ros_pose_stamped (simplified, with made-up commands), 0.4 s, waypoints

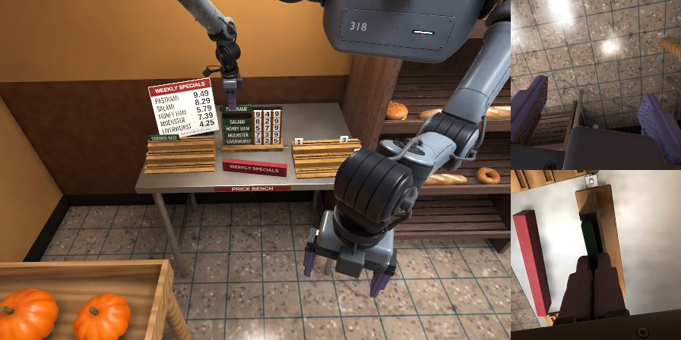R -132 -502 219, 0 0 -100, -94 -34 0, 7. L 568 -3 391, 0 0 -100, 0 -100 0, 94. Base. Camera 852 -40 857, -69 -26 -68, -34 94 -2
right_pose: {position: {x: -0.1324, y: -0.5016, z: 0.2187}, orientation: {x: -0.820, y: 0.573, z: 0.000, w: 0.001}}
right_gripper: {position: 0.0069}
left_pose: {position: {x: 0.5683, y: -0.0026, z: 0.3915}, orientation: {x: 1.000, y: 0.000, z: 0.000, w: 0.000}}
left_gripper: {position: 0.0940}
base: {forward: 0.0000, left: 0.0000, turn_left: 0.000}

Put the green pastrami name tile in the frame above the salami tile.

right_pose: {position: {x: -0.1325, y: -0.5017, z: 0.2187}, orientation: {x: -0.820, y: 0.573, z: 0.001, w: 0.001}}
right_gripper: {position: 0.0219}
left_pose: {position: {x: 0.5683, y: -0.0028, z: 0.3915}, orientation: {x: 1.000, y: 0.000, z: 0.000, w: 0.000}}
base: {forward: 0.0002, left: 0.0002, turn_left: 0.000}
